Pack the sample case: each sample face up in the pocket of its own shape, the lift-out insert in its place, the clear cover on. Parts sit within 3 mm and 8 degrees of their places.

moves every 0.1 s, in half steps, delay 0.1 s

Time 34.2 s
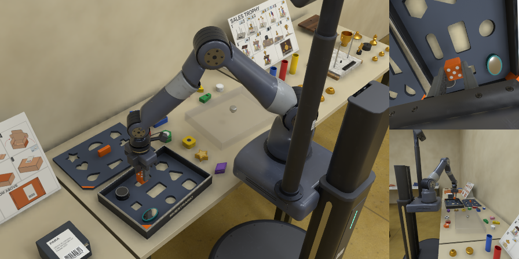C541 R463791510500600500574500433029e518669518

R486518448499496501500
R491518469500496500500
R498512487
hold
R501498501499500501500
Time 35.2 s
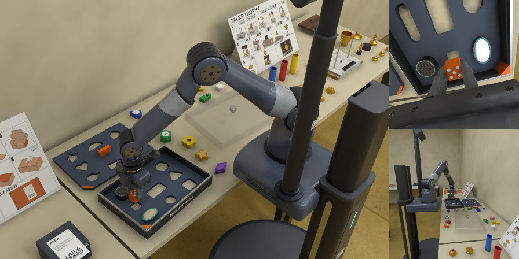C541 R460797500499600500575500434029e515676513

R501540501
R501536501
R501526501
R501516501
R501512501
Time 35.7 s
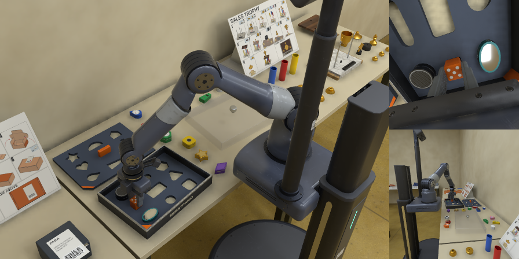C541 R460806500500600500575500434029e511681513

R503506500
R501502499
hold
R501498501
hold
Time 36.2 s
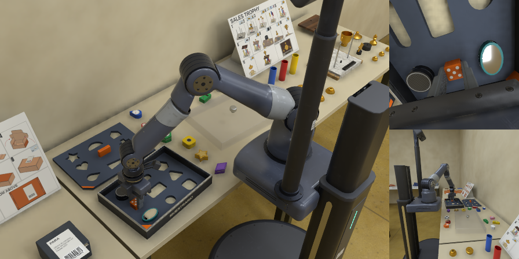C541 R460807500499600500575500434029e511682512

hold
hold
R503498503
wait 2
R501498501501500501525
hold
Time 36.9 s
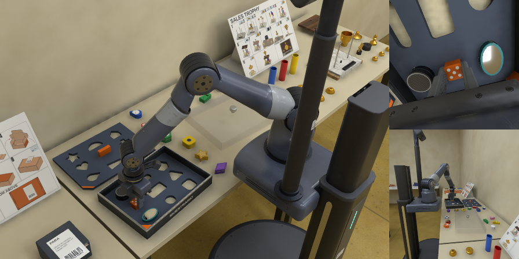C541 R460807500499600500575500434029e511682512

R501498501500500500500
hold
hold
hold
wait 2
R501494501
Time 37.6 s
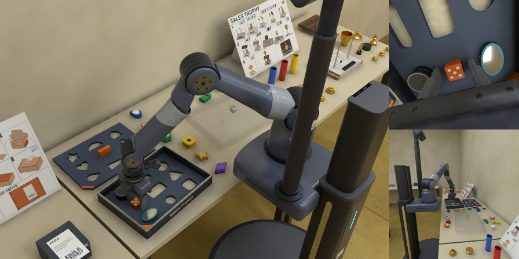C541 R460807500499600500575501434054e511682513

R501474501
R506452508
R521442539500502500500
R537446577
R547460604500502500500
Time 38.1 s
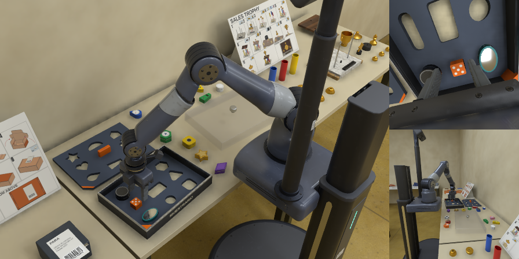C541 R464796509499600500575501434054e517671518

R553478612500504500500
R555490616
R555496616501502499500
R553498615501504499500
R553500618
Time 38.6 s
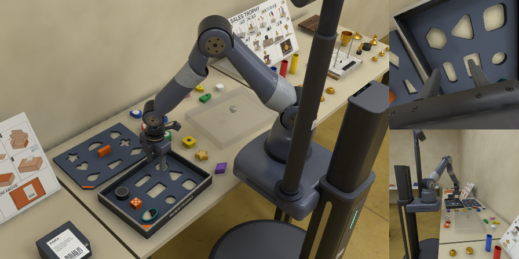C541 R478793540499600500573500432054e523663537

R553498615500502500500
R553498615500504500500
R552498616
R553500615501504499500
R553500615
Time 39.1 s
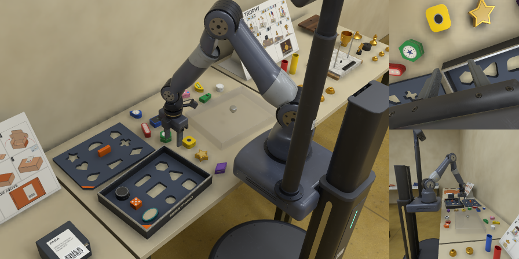C541 R492793572499600499571500429054e530661556

R555500616501504499500
R552500616
R552500616501504501500
R553498618
R553498618501504499500
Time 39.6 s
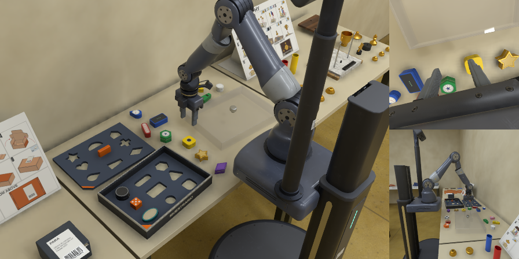C541 R506793604499600500569501427054e540662575

R552500616
R552500616501502499500
R553500618503504500500
R552500616
R552500616500504500500
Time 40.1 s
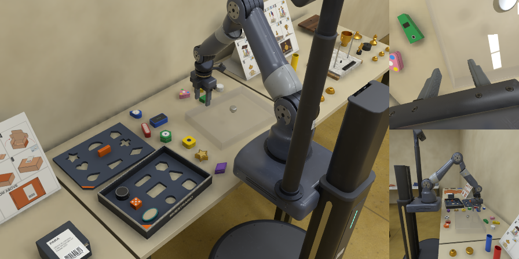C541 R521794636500600500566500425054e550669591

R550500615500504500500
R552502616
R553504615503502500500
R552514611503504500500
R546524602
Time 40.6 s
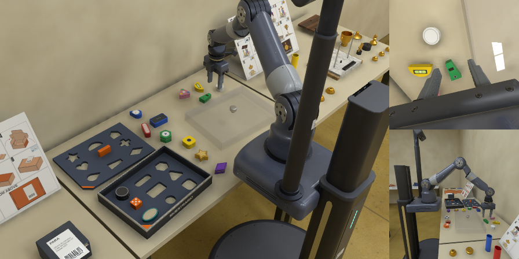C541 R535795667500600500564500423054e559683606

R531532572
R518534539500502500500
R507522515
hold
hold
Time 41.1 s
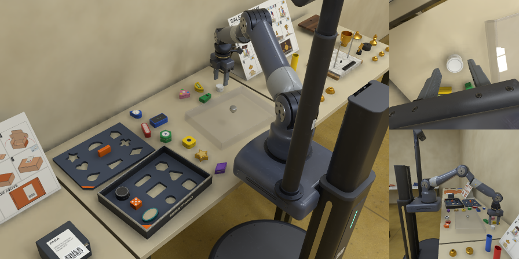C541 R540802678500600500563500422054e562694613

hold
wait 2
R500500497
R499500496
hold
hold
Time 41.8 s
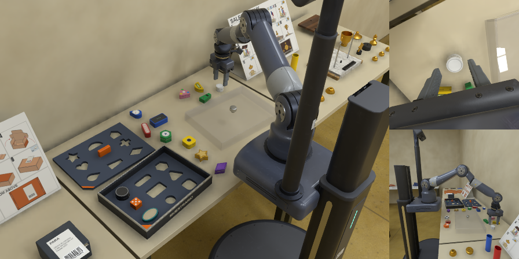C541 R539802678500600500563500422054e561694612

hold
R500508497503500500500
R500518497
R500524497
R501524499
R501520499
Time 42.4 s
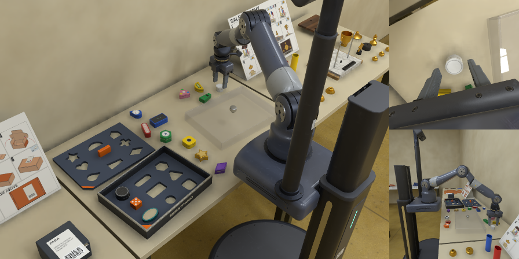C541 R539806678500600501563501422054e561697613

R501514499
R501506499
hold
hold
hold
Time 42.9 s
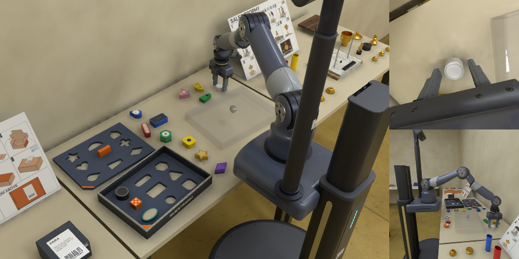C541 R539809678500600501563501422054e561698614

R500498500500500500460
R500498500500500500460
R501500499500500500460
R501500499500500500460
R501498499500500500465
hold
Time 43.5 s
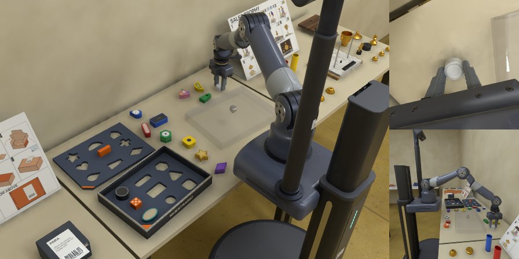C541 R539809678500600501563501422035e561699614

R501486496
R500462492
R492438473500502500500
R482422441500504500500
R474428409500506500500
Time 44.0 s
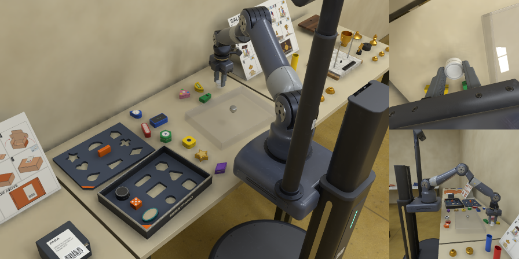C541 R537798672500600502562501421035e560686608

R470450387499506499500
R467472376497506500500
R465488375499508501500
R465496375500508500500
R464498373499506499500
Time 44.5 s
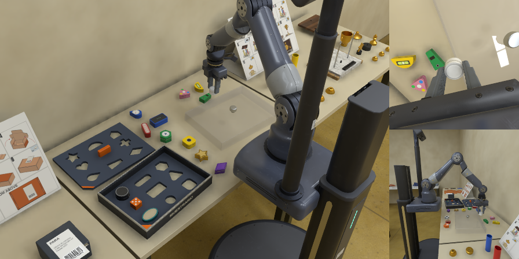C541 R528791640500600502556501417035e554667592

R465498372497506500500
R467498373499508501500
R465498375499508501500
R464498373500508500500
R465498375500508500500
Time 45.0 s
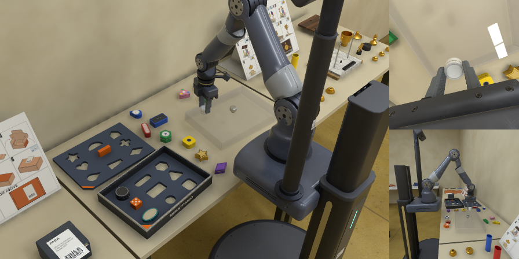C541 R517790605500600502551501414035e546658575

R467498373497508500500
R467498376497508500500
R465500378499506501500
R464500376499506501500
R465500378499508501500
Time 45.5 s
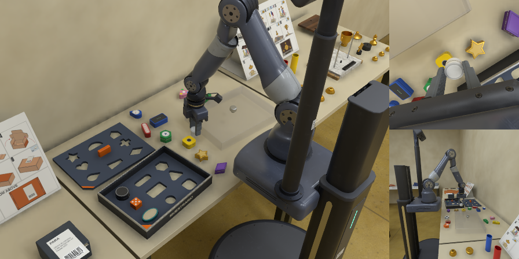C541 R508791571500600501544501410035e538654556

R464498376499508501500
R464498376499506501500
R464500376497506500500
R464500376497508500500
R462500375499508501500
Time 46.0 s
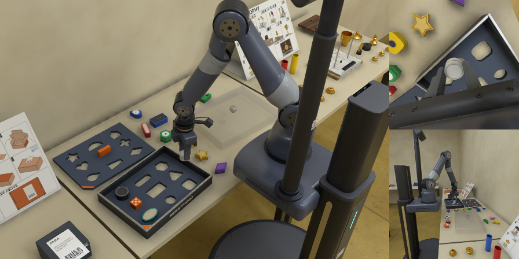C541 R498791537500600501538501407035e532654535

R464504379499506501500
R465508392497504500500
R471512409497504500500
R477518431
R486522456499502501500
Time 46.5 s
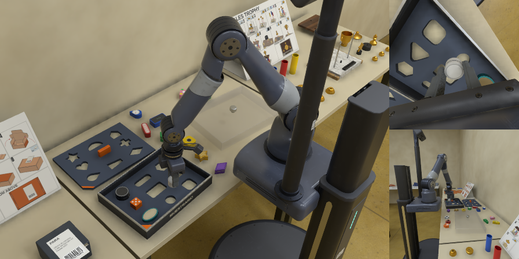C541 R490793510499600500534500406035e528659518

R494518477
hold
R499500499
hold
hold
hold
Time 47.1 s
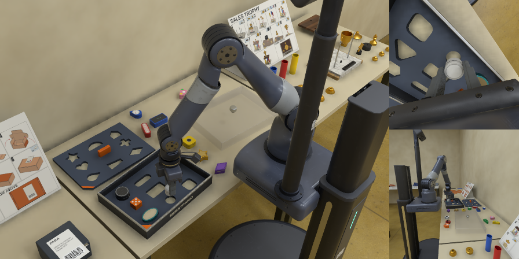C541 R489796507499600500534500406035e526661516

hold
R501500504
hold
R503498503
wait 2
R501512501
R500526500
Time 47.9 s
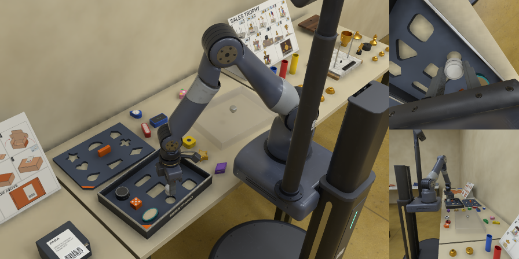C541 R489796507499600500534500406035e525662516

R500538500
R503542500
R503536500
R501526501
R501518501
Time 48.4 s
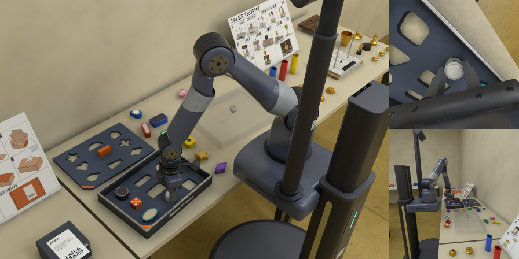C541 R489806507499600500534500406035e519669514

R501514501
hold
hold
R501500501500500500523
hold
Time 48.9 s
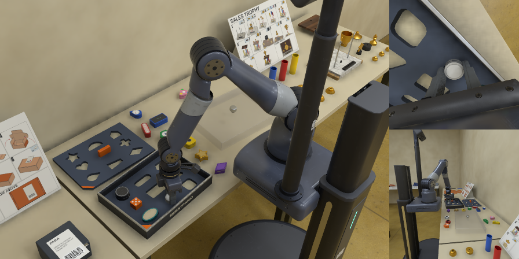C541 R489808507499600500534500406035e518670514

hold
hold
hold
hold
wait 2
R503494500
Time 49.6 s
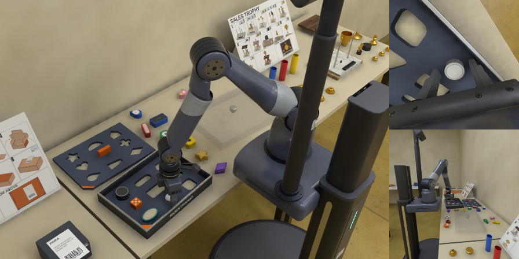C541 R489809507499600500534500406058e518671514

R503474500
R500452506
R495438537500498500500
R490438571500494500500
R485456602500490500500
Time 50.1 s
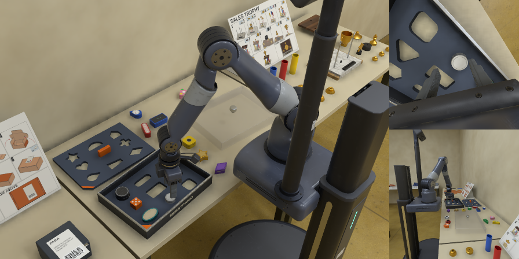C541 R487796515499600500535500407058e525661521

R484480618501488499500
R483494625501488499500
R481496629500488500500
R481500629500488500500
R481500629501486501500
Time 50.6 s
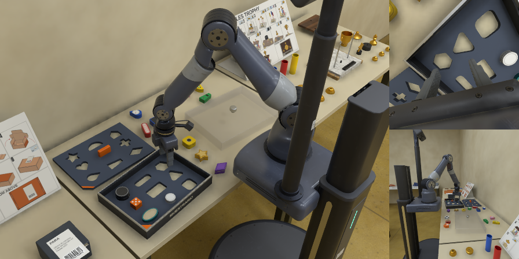C541 R482794549500600499546500411058e525662542

R481500626501486501500
R481500629501486499500
R480500631501486499500
R481500629501486501500
R483502628501488501500
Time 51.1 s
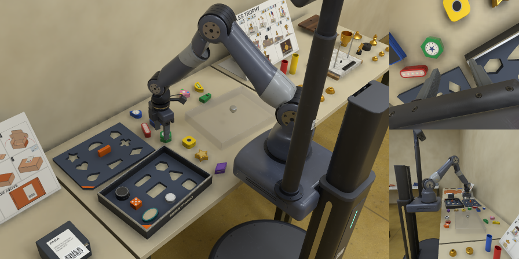C541 R477794584500600500557500418058e524668562

R483506625501488501500
R482514622501488501500
R482524613501490501500
R487532579501494501500
R494536547501496501500
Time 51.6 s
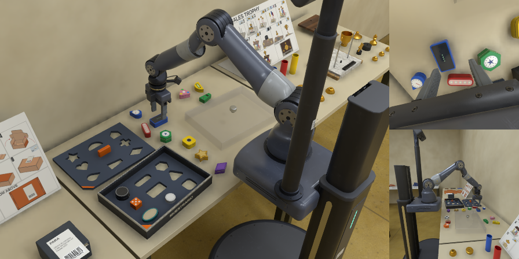C541 R472799614500600500565500424058e523683578

R499522518
hold
hold
hold
hold
R503500500
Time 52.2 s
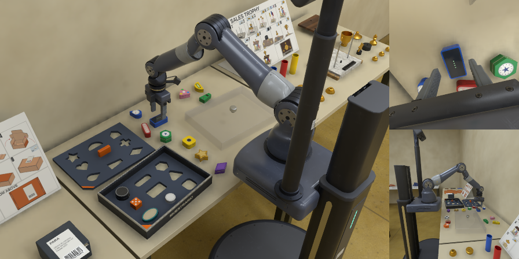C541 R472802617499600500566501424058e523686579

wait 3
R503508497501500499500
R503518497501502499500
R501526499
R500526500
R501520499
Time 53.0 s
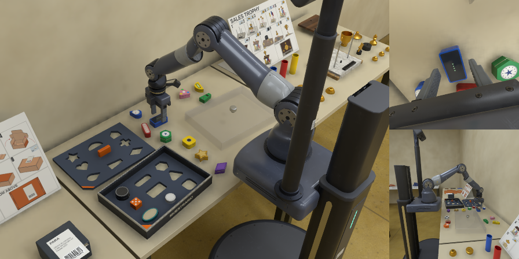C541 R472807616500600501565501424058e521689580

R501514499
R503506500
hold
hold
hold
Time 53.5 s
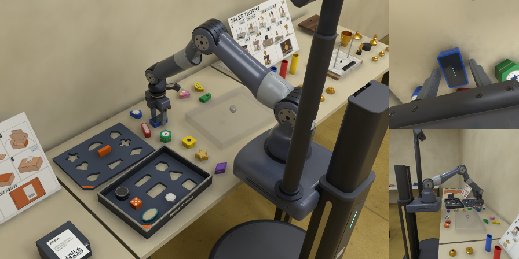C541 R472809616500600501565501424058e521691581

hold
hold
R501496499
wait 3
R501498501500500500460
R501498501500500500460
R503498500500500500460
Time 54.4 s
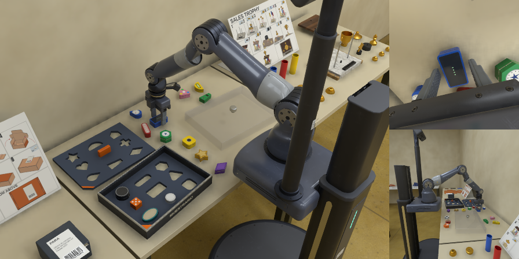C541 R472809616500600501565501424048e521690580

R501498499500500500460
R501498499500500500460
hold
R503486497
R503464494
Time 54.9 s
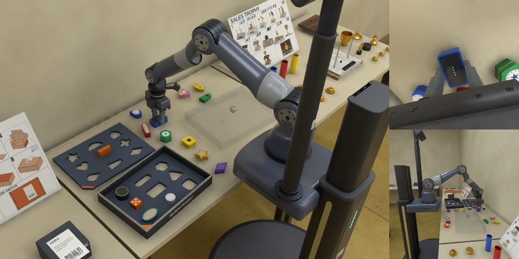C541 R472808616500600501565501424039e521690580

R502440477500498500500
R503426448500496500500
R506430416500496500500
R507450395499494501500
R508470382497494500500
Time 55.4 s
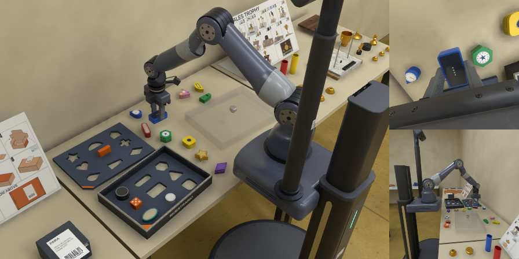C541 R473793599500600501567501426039e524673569

R508484377499496499500
R506492375500496500500
R508496374500494500500
R508498377497494500500
R508498377497494500500
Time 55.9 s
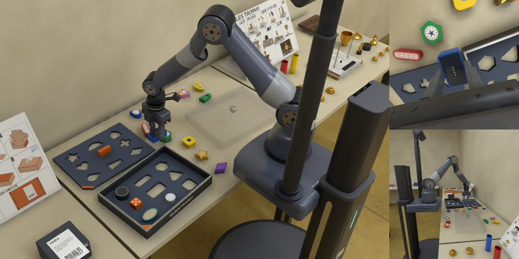C541 R474791565500600501571501430039e524665550

R508498377500494500500
R508500377500494500500
R506504378499494501500
R506512387
R507520398497496500500
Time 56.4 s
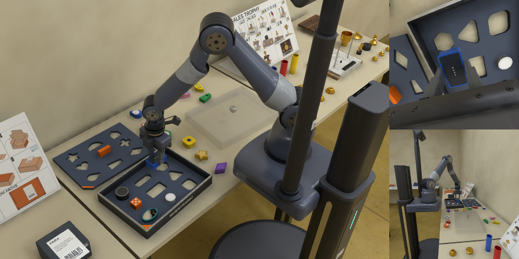C541 R475792532499600501574501433039e523663531

R507530418
R503532445500498500500
R502532469500498500500
R501524487
hold
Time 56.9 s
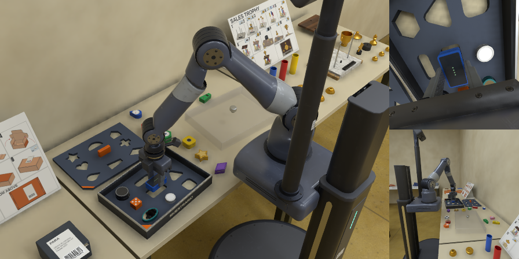C541 R476800518500600500576500435039e518668523

hold
hold
hold
R500506503
R500514503500500503500
R500516503
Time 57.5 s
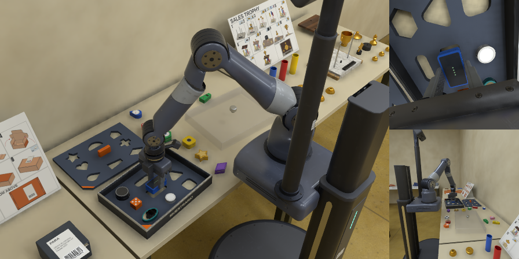C541 R475802518499600500576501435039e517670523

R501516501
R501518501
R503520500
R503516500
R501512501
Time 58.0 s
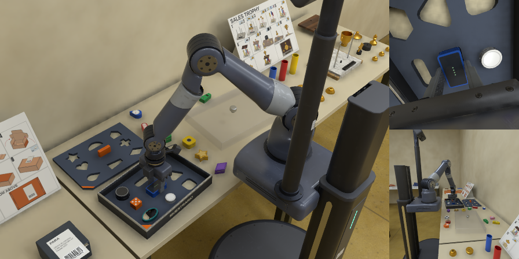C541 R476807519499600500576501435039e515673523

R501506501
hold
hold
R503500500500498500524
hold
hold
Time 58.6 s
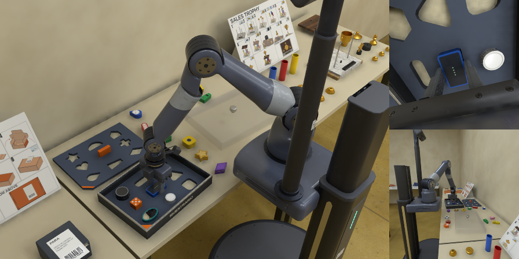C541 R476808519499600500576501435046e514674523

hold
hold
hold
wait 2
R501486501
R500462503500502500500
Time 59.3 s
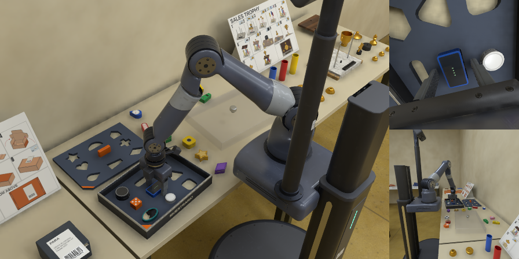C541 R476807519499600500576501435063e515673523

R503442528500504500500
R507436568500508500500
R508448602500510500500
R509468620500512500500
R511486627500512500500
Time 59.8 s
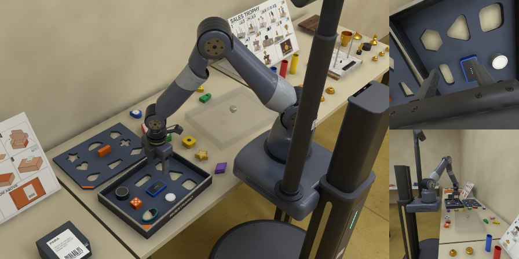C541 R477794539499600500571501430063e522663536

R512494628500514500500
R511498630500514500500
R508502630501512499500
R511508627501512499500
R511516624503512500500
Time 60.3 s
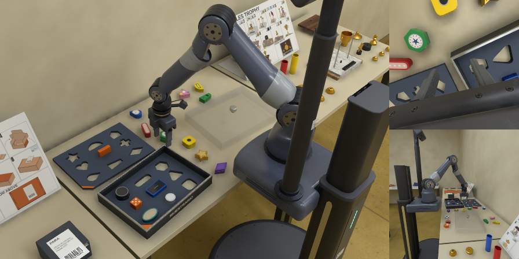C541 R479794574499600500562500422063e525666556

R510524604501510501500
R507534568500506500500
R503528534501504499500
R500512511
R501500501501500501500
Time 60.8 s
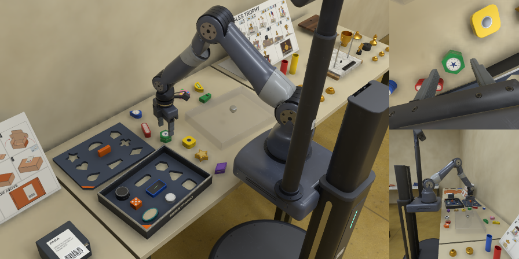C541 R481801591500600500558500418063e524673567

hold
hold
R500510500
R500522500501502501500
R500530500
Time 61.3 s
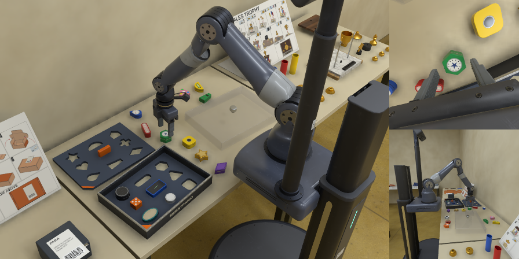C541 R481803591499600501557501418063e523674567

R501528499
R501522499
R503516500
R501508501
hold
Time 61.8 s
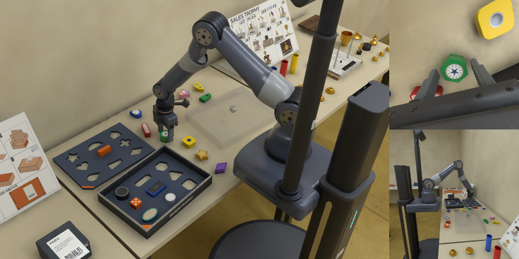C541 R480809591499600501557501418063e520678569

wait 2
R501498499500500500460
R501498499500500500460
R503498500500500500460
R503498500500500500460
R503498500500500500460
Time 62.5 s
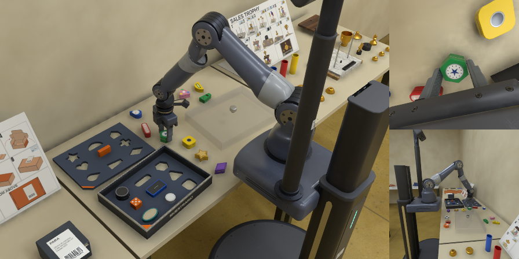C541 R480809591499600501557501418045e520679569

R501498499500500500490
R501486499500502500490
R503464497499508501490
R503440483499522501500
R501420459500536500500
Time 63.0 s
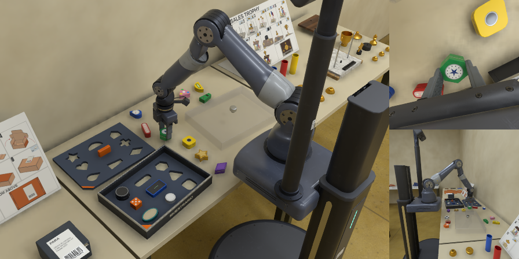C541 R480802589499600500550501413044e523673566

R499424429501546499500
R500448402500552500500
R498474387500554500500
R498492387499554499500
R499504397499548499500
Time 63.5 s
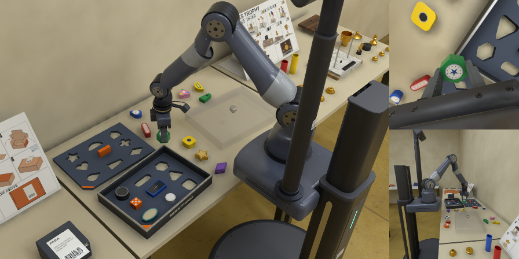C541 R479790563500600501505501400044e526662549

R501512415499536501500
R500518439499526501500
R499524463499518501500
R501520482499510501500
R503508494
